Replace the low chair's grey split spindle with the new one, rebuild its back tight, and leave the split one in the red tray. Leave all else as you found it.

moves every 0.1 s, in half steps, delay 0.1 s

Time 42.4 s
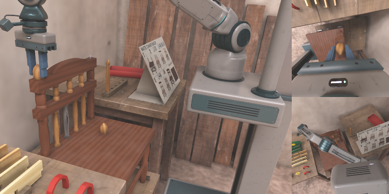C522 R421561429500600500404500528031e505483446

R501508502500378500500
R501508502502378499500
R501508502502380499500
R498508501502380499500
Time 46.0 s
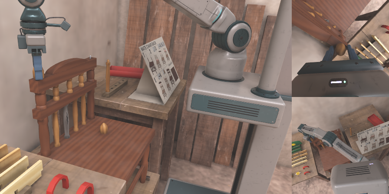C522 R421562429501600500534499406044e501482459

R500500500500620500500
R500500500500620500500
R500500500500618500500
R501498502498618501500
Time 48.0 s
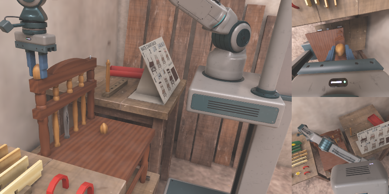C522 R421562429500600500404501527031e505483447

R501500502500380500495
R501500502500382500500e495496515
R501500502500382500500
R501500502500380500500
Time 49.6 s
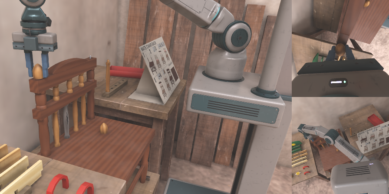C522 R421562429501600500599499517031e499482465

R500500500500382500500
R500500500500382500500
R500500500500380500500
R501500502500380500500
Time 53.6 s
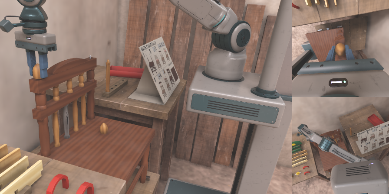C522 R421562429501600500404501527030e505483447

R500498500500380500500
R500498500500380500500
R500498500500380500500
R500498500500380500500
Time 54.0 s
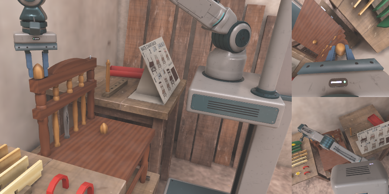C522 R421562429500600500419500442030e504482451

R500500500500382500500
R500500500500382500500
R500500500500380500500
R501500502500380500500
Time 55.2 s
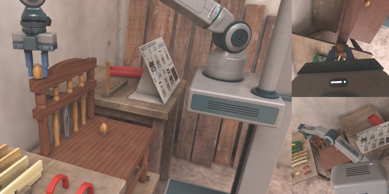C522 R421561429501600500599499517030e499482464

R501500502500380500500
R498500501500382500500
R498500501500382500500
R498500501500380500500
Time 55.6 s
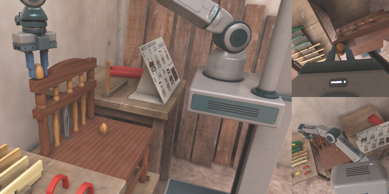C522 R421561429501600500549500587030e497484469

R498500501500396500508
R498500501500480500500
R498500501500570500514
R498500501500612500500
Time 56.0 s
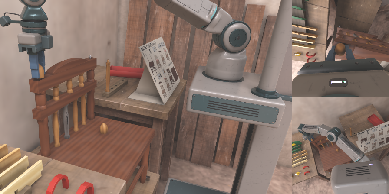C522 R421561429501600500511500599043e496485471

R502500499500620500500
R502498499500620500500
R502498499500620500500
R500500500500620500500
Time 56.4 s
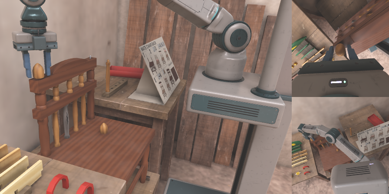C522 R421561429501600499584500554044e498483467

R500500500500620500500
R500498500500618500500
R500498500500618500500
R500500500500620500500
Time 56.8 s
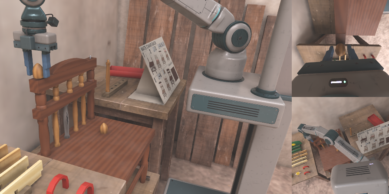C522 R421561429501600500598499479044e500482463

R500500500500620500500
R500500500500620500500
R501500502500620500500
R501500502500618500500
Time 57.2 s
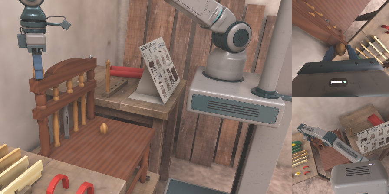C522 R421561429501600500533500406044e501481459

R500500500498602501482
R500500500498520501500
R500500500500430500500
R500500500502388499500
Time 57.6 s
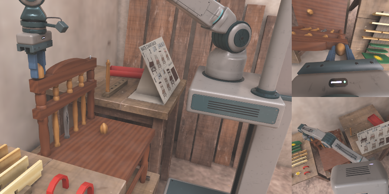C522 R421561429500600500495500400030e502481456

R501500502500380500495
R501500502500380500500
R501500502500380500500
R501500502502382499500
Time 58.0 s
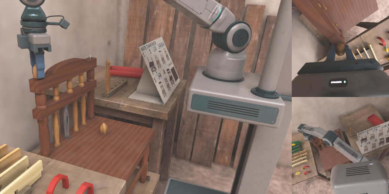C522 R421561429500600499575499434030e501481461

R501500502503382501500
R501500502500380500500
R500500500500380500500
R500498500500380500500
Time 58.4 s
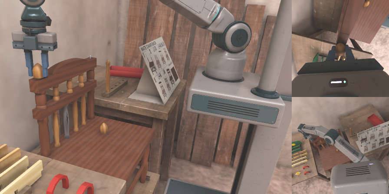C522 R421561429501600500599499517030e499482465

R500498500500380500500
R500496500500380500500
R498496501500380500500
R498494501500382500500
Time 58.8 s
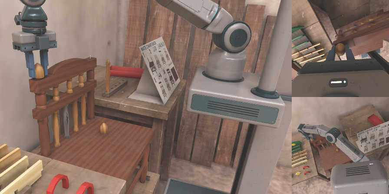C522 R421561429501600500548500588030e497484469

R501496502500390500500
R500500500500430500500
R500500500500474500500
hold
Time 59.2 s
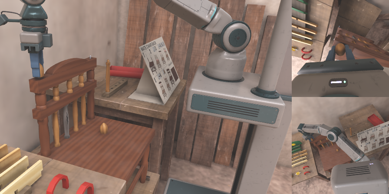C522 R421560429501600500488500599030e496485472

hold
R503480501498504501500
R508462502500512500492
R523468502500536500500
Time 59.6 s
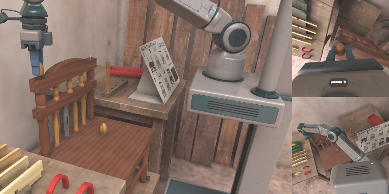C522 R421558429500600499488501599030e496484472

R537488502500562500490
R550500503500582500500
R557502504500594500500
R560504501500600500500
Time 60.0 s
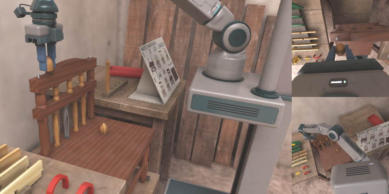C522 R430555429500600500537500593030e502475473

R560506501499602498500e545444485
R558510505499602498500
R554514506500602500500
R548522507500602500500
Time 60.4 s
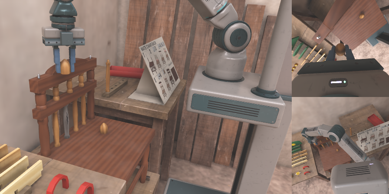C522 R443557430500600500591500542030e511463471

R541532509499602498500
R534544512499602498500
R527556516500602500500
R520566516500602500500
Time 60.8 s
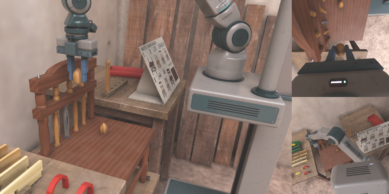C522 R451565432501600500594499467030e517458466

R514574517500600500500
R509582521499600498500
R507586522499602498500
R507586522500602500500
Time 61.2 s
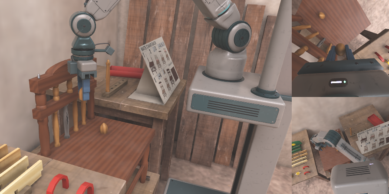C522 R454582437501600500545499411030e515462460

R507590519501598502500
R506604517501584502500
R504620514500566500500
R501624509498538501500
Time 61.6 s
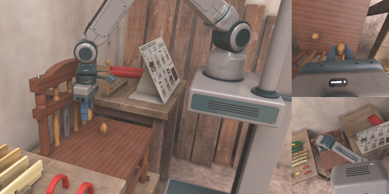C522 R455604441501600500479501402030e509473452

R499616503
R500592500
R500568500500500500500
R500548500
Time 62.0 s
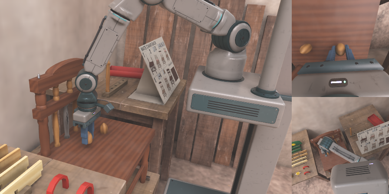C522 R455625441501600500468500405030e500490449

R502534499
R500518500
hold
hold
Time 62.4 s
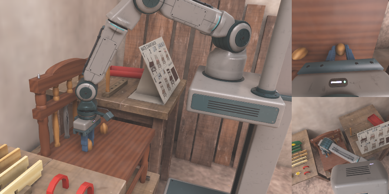C522 R455632441501600500468500405030e498497449

R500500500
R500498500500500500522
hold
hold
hold
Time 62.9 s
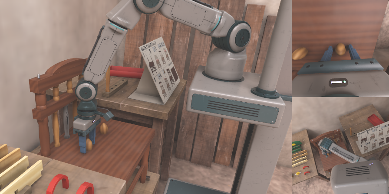C522 R455632441501600500468500405052e498497449

R500498500
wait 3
R500472500
R501438502500496500500e521450499
R503404505500482500500
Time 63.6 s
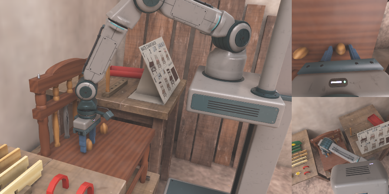C522 R455630441501600500468500405052e499495449

R505384511500464500500
R505372516500444500500
R509368521500428500500
R508368523502420499500
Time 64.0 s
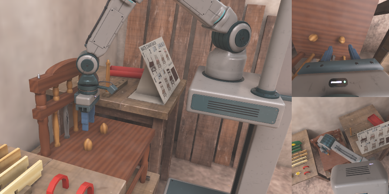C522 R456610443500600500487500401052e506476454

R508368523502418499500
R507368522502418499500
R505370523502418499500
R496378527502422499500
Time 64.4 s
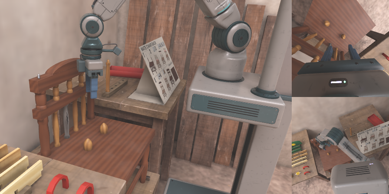C522 R458581447500600500545500410052e518457467

R482392531502430499500
R454420539502442499500
R429450548499456498500
R410480553499470498500
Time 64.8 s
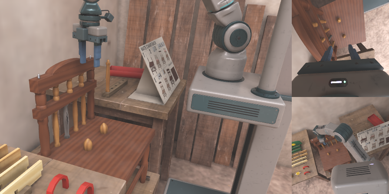C522 R454554454500600500588500452052e525449477

R408502550500480500500
R430530536500488500500
R458554523500492500500
R480570510
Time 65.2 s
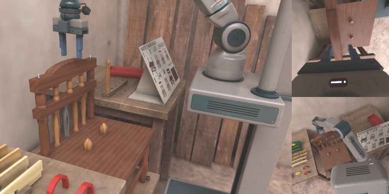C522 R436554464501600500595499468052e514459482

R494574502e475528490
R500562500
R502542499
R501520502
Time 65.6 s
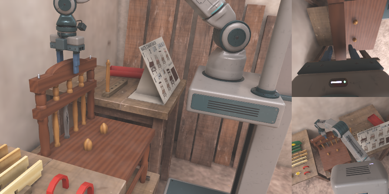C522 R433569465501600500595499469052e507465481

R500506500501500502460
R500500500501500502460
R500500500500500500460
hold
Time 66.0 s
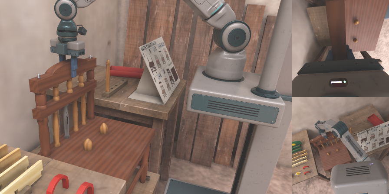C522 R433572465500600500595500469032e507466481

hold
hold
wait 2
R500480500
R501458502
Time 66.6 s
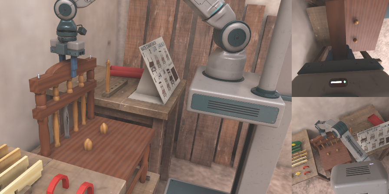C522 R433572465501600500595499469032e506467481

R500434500
R503420501
R509426496
R523444492
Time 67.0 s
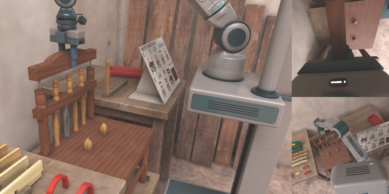C522 R433560465500600500595500469032e511462482

R549472483
R576494474
R603508467
R620512461
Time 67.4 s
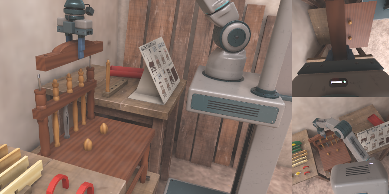C522 R441553463500600500595500469032e519453481

R628518458
R628526458
R617546460
R604570466
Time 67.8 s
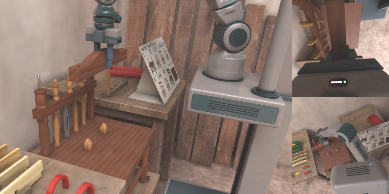C522 R470558453500600500595500469032e534443478

R581596474
R559614481
R541624486
R530628490
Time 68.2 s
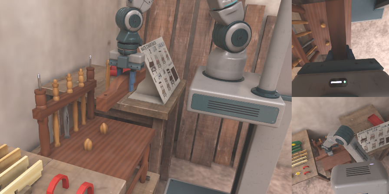C522 R488578448500600500595500469032e531446471

R522630493
R516630495
R509624496
R504614500
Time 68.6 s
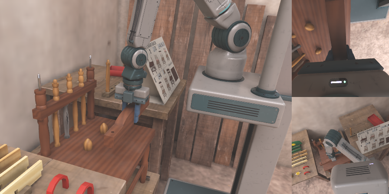C522 R493603446501600500595499469032e514463459

R500590500
R498564501
R498544501
R500532500
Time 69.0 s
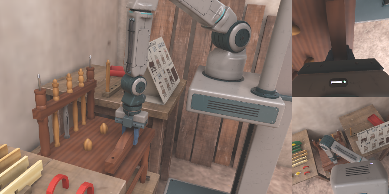C522 R494628446501600501595500469032e504481451

R500516500
hold
hold
R500498500500500500500
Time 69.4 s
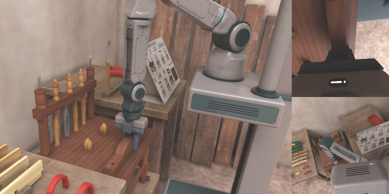C522 R494632446501600500595500469031e502486449

hold
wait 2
R500500500500500500520
hold
hold
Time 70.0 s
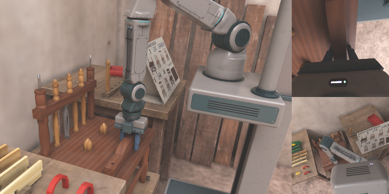C522 R494632446501600500595499469052e502486449

hold
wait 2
R500474500
R499444503
R497418509498506501500
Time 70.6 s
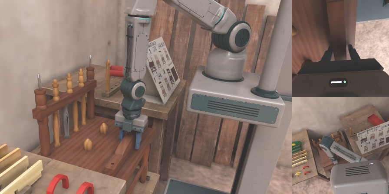C522 R494628445501600500595500469052e503484450

R491406520500518500500
R479410545500542500500
R465420570500564500500
R455424589499578498500
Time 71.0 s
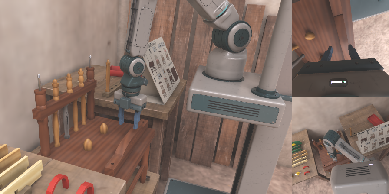C522 R491609452500600500586500449052e510467460

R452426595499586498500
R451426598500588500500
R450426596500588500500
R450426596500588500500
